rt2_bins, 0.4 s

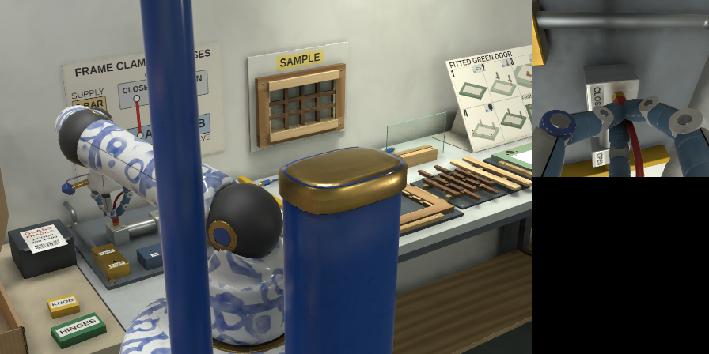R 731 -41 887, 25 -15 -96, 83 -47 29, 2, tips 0 -5 144, 9 5 145, -11 5 146. Base. Camera -719 455 1587, 78 -50 -38, -54 -84 -2

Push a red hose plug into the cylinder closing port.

0 128 128 135 128 128 128 255 128 128 128 128 128 128 128 128 128 128 128 128
